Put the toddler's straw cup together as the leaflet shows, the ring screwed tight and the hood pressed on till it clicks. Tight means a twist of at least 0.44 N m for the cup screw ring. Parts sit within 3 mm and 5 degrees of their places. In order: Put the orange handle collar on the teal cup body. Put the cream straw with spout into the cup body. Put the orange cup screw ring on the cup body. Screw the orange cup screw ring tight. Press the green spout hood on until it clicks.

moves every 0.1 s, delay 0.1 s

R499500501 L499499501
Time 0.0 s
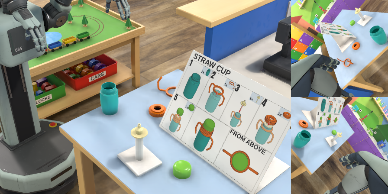C535 R404649550499600500572501430080t513490603i518589604m503590605r489590602e329621593 L467652619500600500429500570080t513510603i518411604m503411605r489410602e426623695

B502498503
B506493510
B513485521
B520478531
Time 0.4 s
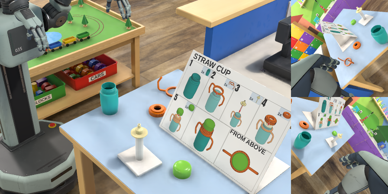C535 R407649549499600500574500433080t513490603i518589604m503590605r489590602e331621589 L468652620500600500427500568080t513510603i518411604m503411605r489410602e425623694

B526472541
B531466550
R499499500 B537460558
B541457563
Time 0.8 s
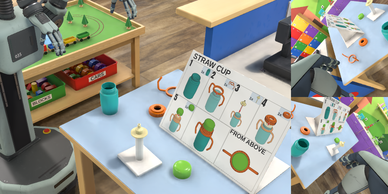C535 R425649540499600500583501444080t513490603i518589604m503590605r489590602e344621569 L475652620500600500418500557080t513510603i518411604m503411605r489410602e421623686

B544454568
B546452572
L499500500 B548451574
B548450574
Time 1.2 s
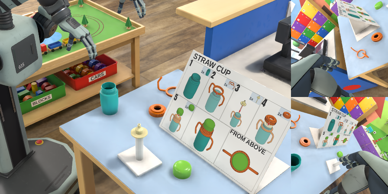C535 R452649533499600500593501463080t513490603i518589604m503590605r489590602e367621545 L484652621500600500407500538080t513510603i518411604m503411605r489410602e418623675

B547451573
B546453571
B544455567
B539459561
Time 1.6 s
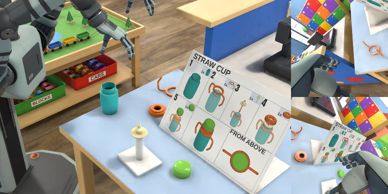C535 R481649531499600500599501483080t513490603i518589604m503590605r489590602e395621525 L493652624500600500402500518080t513510603i518411604m503411605r489410602e417623664

B534464554
B528469545
B523475536
B517481527
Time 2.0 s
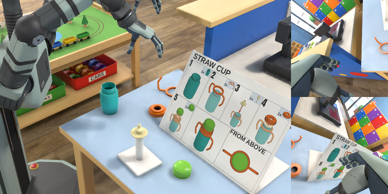C535 R499649534499600500600501497080t513490603i518589604m503590605r489590602e415621516 L499652628500600500400500504080t513510603i518411604m503411605r489410602e417623656

B510488517
hold
hold
hold
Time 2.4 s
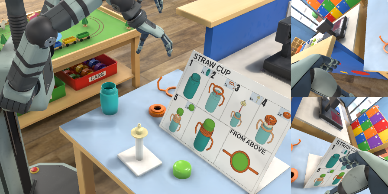C535 R503649535499600500600501500080t513490603i518589604m503590605r489590602e419621514 L500652629500600500400500501080t513510603i518411604m503411605r489410602e417623654

hold
hold
hold
hold
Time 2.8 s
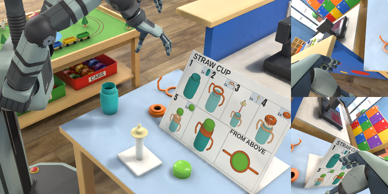C535 R503649535499600499600501500080t513490603i518589604m503590605r489590602e419621514 L500652629500600500400500501080t513510603i518411604m503411605r489410602e418623654

hold
hold
hold
R504509510500496500500t500502501i500498501m500498500r500498500
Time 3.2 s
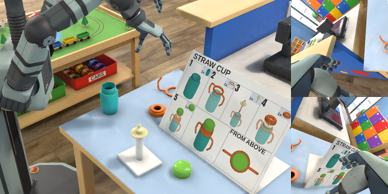C535 R503649535499600499600501500080t513490603i518589604m503590605r489590602e419621514 L500652629500600500400500501080t513510603i518411604m503411605r489410602e417623654

R510519521501491500500t500504501m500499500
R515527531501487500500t500501500i500499500m500499500r500499500
R517531536502485500500m500499500
R518534539502484500500
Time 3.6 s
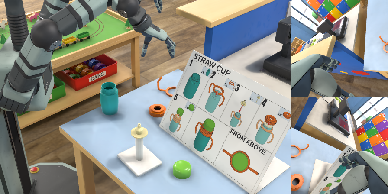C535 R509660548499600501598501517080t513492604i518587605m503588605r489588602e426625513 L500652629500600500400500501080t513510603i518411604m503411605r489410602e418623654

R517534538502484500500
R517536538501484500500
R517536537501484500500
R517537536502484499500
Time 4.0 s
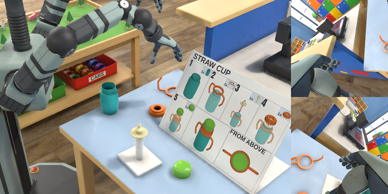C535 R517675564498600502591501540080t513491603i518588604m503588605r489588602e436632517 L500652629500600500400500501080t513510603i518411604m503411605r489410602e417623654

R516537534502484499500
R515539532502484500500
R513540528502485500500
R508534519502488500500
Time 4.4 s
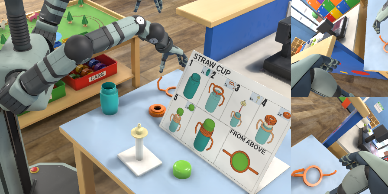C535 R524692578497600504580500560080t513491603i518588604m503588605r489588602e446643523 L500652629500600500400500501080t513510603i518411604m503411605r489410602e417623654

R504527510501491499500
R501514503
hold
hold
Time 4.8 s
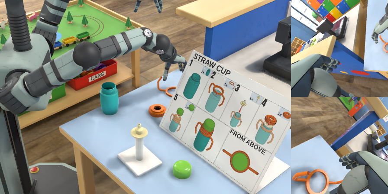C535 R525700581497600505574499567080t513491603i518588604m503588605r489588602e449647524 L500652629500600500400500501080t513510603i518411604m503411605r489410602e417623654

hold
hold
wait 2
R498499498
hold
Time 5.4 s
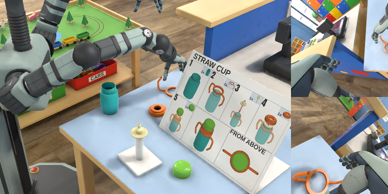C535 R525700581497600505575499567080t513491603i518588604m503588605r489588602e449647524 L500652629500600500400500501080t513510603i518411604m503411605r489410602e417623654

hold
hold
R501512501500499501500
R503525503500498501500
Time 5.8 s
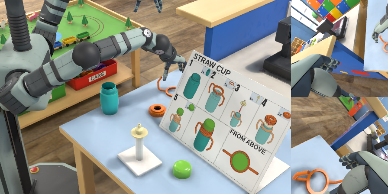C535 R525700581497600505575499567080t513491603i518588604m503588605r489588602e450648524 L500652629500600500400500501080t513510603i518411604m503411605r489410602e417623654

R503534503501497500500
R502535502e511522496
R500529500500499500500
R499520499
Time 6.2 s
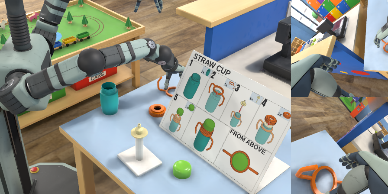C535 R527714582496600505573499569080t513491603i518588604m503588605r489588602e454655523 L500652629500600500400500501080t513510603i518411604m503411605r489410602e417623654

R498510500
hold
hold
hold
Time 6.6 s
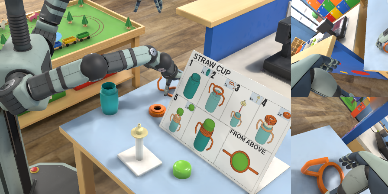C535 R526718582496600505572499569080t513491603i518588604m503588605r489588602e454657522 L500652629500600500400500501080t513510603i518411604m503411605r489410602e417623654

R499500499
R499501499
R499502499500500499500
R499502499
R499502499
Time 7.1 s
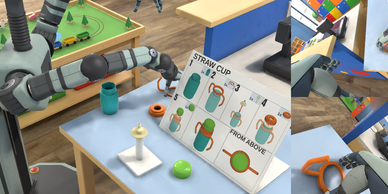C535 R527719582497600505572499569080t513491603i518588604m503588605r489588602e454657522 L500652629500600500400500501080t513510603i518411604m503411605r489410602e417623654

R499502499
R499503500
R499503500
R499499499
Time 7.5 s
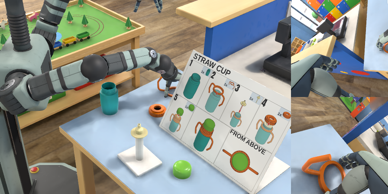C535 R527720582498600505572498569080t513491603i518588604m503587605r489588602e455657522 L500652629500600500400500501080t513510603i518411604m503411605r489410602e417623654

R499499499
hold
hold
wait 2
Rt500505501i500495501m500498500r500499500 Lt500499501i500502501m500502500r500502500
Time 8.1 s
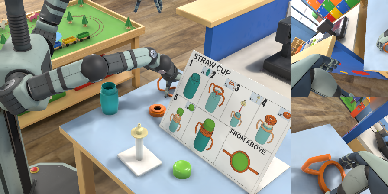C535 R527720582497600505572499569080t513491603i518588604m503588605r489588602e454657522 L500652629500600500400500501080t513510603i518411604m503411605r489410602e417623654

R499500500t500509501i500492501m500495500r500495500 Lt500496501m500501500
Rm500495500 Lt500499500i500501500m500501500
Rt500506500i500495500m500495500r500495500 Lm500501500
Rt500505500i500495500m500494500r500495500 Lt500501500
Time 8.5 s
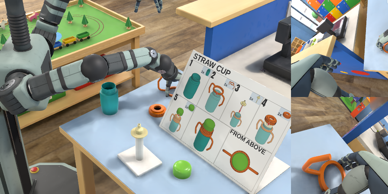C535 R527720582497600505572499569069t513500604i518579605m503584605r490583602e454657522 L500652629500600500400500501080t513508604i518413605m503412605r490412602e417623654

Rt500501500i500501500m500494500r500495500
Ri500501500m500494500r500495500
Rm500494500r500495500
Rm500494500r500495500 Li500501501
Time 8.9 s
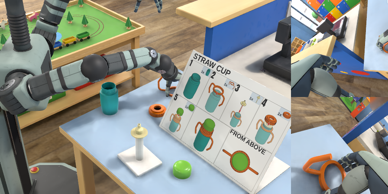C535 R527720582497600505572499569066t513500604i518580605m503578605r490577602e454657522 L500652629500600500400500501080t513509604i518412604m503412605r490412602e417623654

Rt500504500i500498500m500499500
Rt500510501i500496501m500499501 Li500500501
Rt500514501i500494501m500498501
R499499499i500494501m500497501
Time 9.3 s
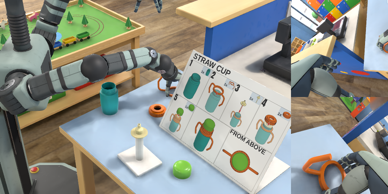C535 R527720582497600505572499569064t513502605i518579606m503578605r490573602e454657522 L500652629500600500400500501080t513509604i518413605m503412605r490412602e417623654

R499498500t500512500m500496500
R499495500i499493501m500495500
R499491500 L498499499500501499500
R498485499i499493500 L496499496500504496500
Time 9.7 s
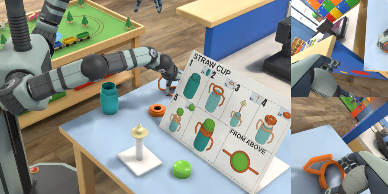C535 R527718582497600505572499569063t513502605i518579606m503578605r490574602e454656522 L500652629500600500400500501080t513509604i518414605m503412605r490412602e417623655

R497482499501501501500 L494500492500507493500
R494479500502504505500 L491501489501510490500
R491478500502507510500 L490501486501512488500
R486480499503509513500 L489500484500514487500
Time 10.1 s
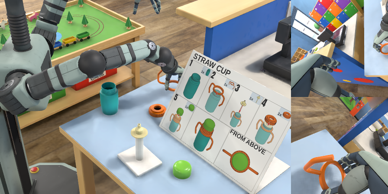C535 R525710582490599507576503565063t513502605i518579605m503578605r490574602e452653524 L498652625514599500402514515080t513509604i518414605m503412605r490412602e413625664

R482483498504510514500 L489501484500514487500e497515527
R480486497504510515500 L490501483501514487500e503519527
R479487497504511515500 L490502484501514487500e507521525
R479487497504511515500 L490501485500514487500e503520522
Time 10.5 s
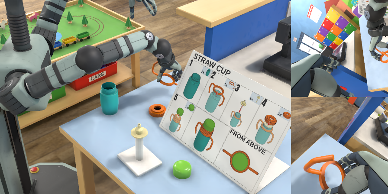C535 R516703582471594516583517553063t513502605i518579605m503578605r490574602e451649523 L494653618532595496412531535080t513509604i518414605m503412605r490412602e412633676

R478488496504511515500 L490501485500514487500e500518519
R478487496504510515500 L490502484501514488500
R478487495504510515500 L490502484501513488500
R478488495504510515500 L490502484501513487500
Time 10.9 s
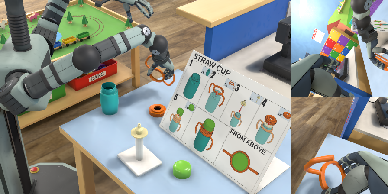C535 R507698581454584527585533541063t513502605i518579605m503578605r490574602e449647519 L491654611548587489428546552080t513509604i518414605m503412605r489412602e411639684

R478488495504511515500 L490502485500514487500
R478488495504511515500 L490502485500514487500
R478487494504510515500 L490502485501514487500
R479487493504510515500 L490502485501514487500
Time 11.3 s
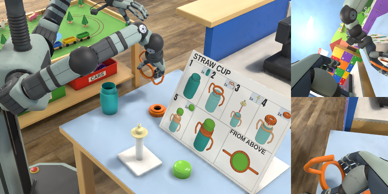C535 R497692579442571540581550530063t513502605i518579605m503578605r490574602e447646513 L487655605561577479451557565080t513509604i518414605m503412605r489412602e411647690

R479487493504511515500 L491502485501514487500
R478487492504510515500 L491502485501514487500
R479487491504510515500 L491502485501514488500
R480487491504511515500 L491502485500514488500
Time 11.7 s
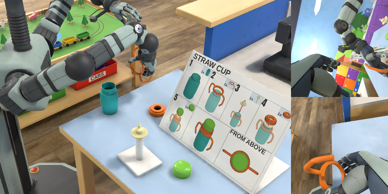C535 R488686577436554554573566521063t513502605i518579605m503578605r490574602e446647505 L484655598568565466477563574080t513509604i518414605m503412605r489412602e412653693

R480486491504511515500 L491502485500514487500
R480486490505510516500 L491502485501514487500
R481485489505510516500 L491502485501514487500
R482485487504510515500 L492503485501514487500
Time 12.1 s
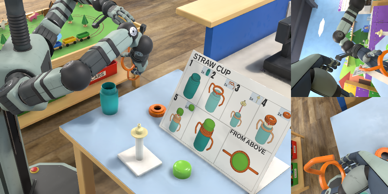C535 R480680573435535567559580515063t513502605i518579605m503578605r490574602e444651496 L481656592571552452505564577080t513509604i518414605m503412605r489412602e414658695

R483484487504510515500 L492503485500514487500
R484484486504510515500e489505478 L491502485500514487500
R486483486504511515500e488504478 L491502485501513487500
R488483484504511515500 L492502485501513487500
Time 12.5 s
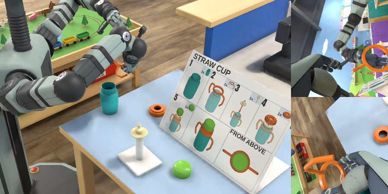C535 R474672568441517579542590512063t513502605i518579605m503578605r490574602e439653486 L477657585568538438533560573080t513509604i518414605m503412605r489412602e419661694

R490483483504510515500 L492502485501514487500
R494483483504510515500 L493503485501514487500
R497483483504510515500e490505486 L493502486501514488500
R499484482504510514500 L493502486501514488500
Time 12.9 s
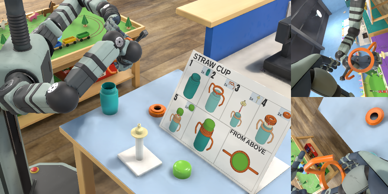C535 R472664561453500588522597512063t513502605i518579605m503578605r490574602e436657479 L474658578560527425558550564080t513509604i518414605m503412605r489412602e425662691

R501485483504509513500 L492502485501514487500
R503489487503508511500 L492502485501514487500
R503492491502506509500 L493502486500514487500
R501496495 L493502487500513487500
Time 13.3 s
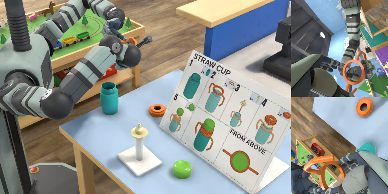C535 R474659555464489593507599515063t513502605i518579605m503578605r490574602e433659475 L471658572547517414578537550080t513509604i518414605m503412605r489412602e432661685

L493501487501512488500
L495501490501510491500
L496500493500508493500
R498500501500500500500 L497500496
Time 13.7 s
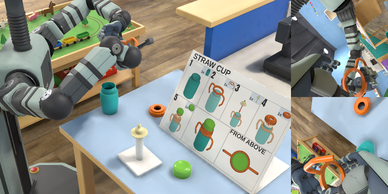C535 R474659555465488593506599515063t513502605i518579605m503578605r490574602e433659475 L469659567536512407590524537080t513509604i518414605m503412605r489412602e437660680

L498499499500501499500
hold
hold
R499499501
hold
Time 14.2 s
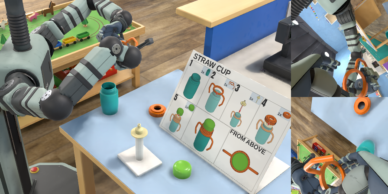C535 R474659555465488593506599515063t513502605i518579605m503578605r490574602e433659475 L469659566535512407590523537080t513509604i518414605m503412605r489412602e438660679

hold
L498499501
hold
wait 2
L501499492501500500500
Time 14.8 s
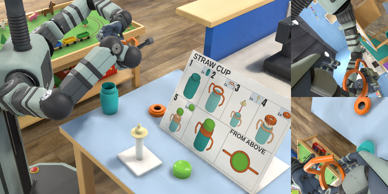C535 R474659555465488593506599515063t513502605i518579605m503578605r490574602e433659475 L468659567535512407590523537080t513509604i518414605m503412605r489412602e438660679

L503498484502500499500
L504498481502499499500
L504500483502499500500
L503501487
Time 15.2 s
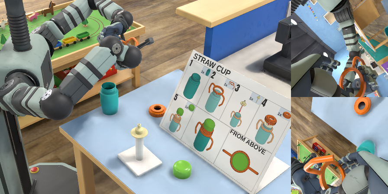C535 R474659555465488593506599515063t513502605i518579605m503578605r490574602e433659475 L470658560536514408590522538080t513509604i518414605m503412605r489412602e441658674

Rt499511500i500493501m501495499 L503501490
L502500494
hold
hold
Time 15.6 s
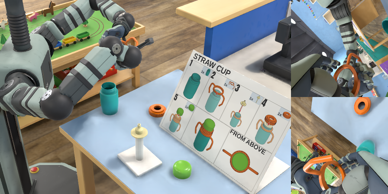C535 R474659555465488593506599515063t512502605i518578606m503578605r490574602e433659475 L472659556536514408590522538080t513509604i518414605m503412605r489412602e443657671

hold
hold
Lt500498501i500500499m500502500r500502500
Lt500495501i500503500m500505500r500505500
Li500503500m500505500r500505500
